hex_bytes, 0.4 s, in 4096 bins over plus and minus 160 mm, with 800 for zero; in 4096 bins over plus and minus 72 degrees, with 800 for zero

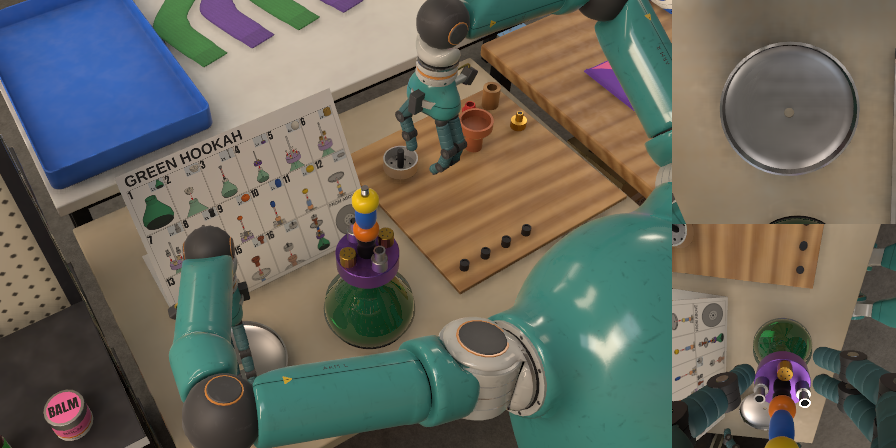R 94 895 898, -7 100 -6, 66 0 -75, 43, tips 0 -31 145, 12 30 147, -12 30 147. L -230 1126 712, 0 100 0, -31 0 95, 126, tips 0 101 126, 12 -100 130, -12 -102 129. Base. Camera 1231, -4 76 65, 100 5 0

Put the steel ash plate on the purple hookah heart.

D2C78A9A37DB819599A7F8008008008008008008008008007E5848A508047F5800000800800800800800800800800800800800800
